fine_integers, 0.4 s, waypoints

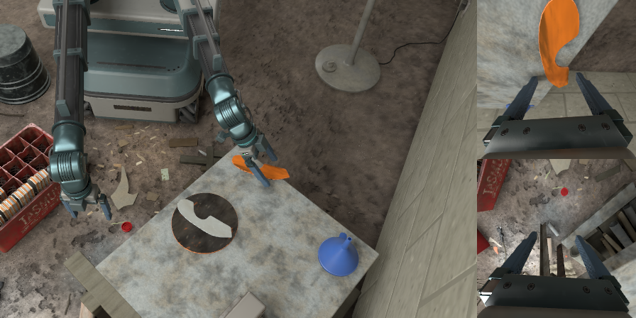R 813 14 305, 0 0 -100, 0 100 0, 80. L 654 489 342, 12 52 -85, -97 23 0, 80. Camera 1325 374 1386, -56 2 -83, -5 100 6
81322,1443,30547,0,-31396,15,8000,65386,48892,34180,-16562,20853,4734,7973

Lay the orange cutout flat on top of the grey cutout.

81320,1446,30522,2,-31406,5,8000,65367,48833,34177,-16564,20860,4736,3973
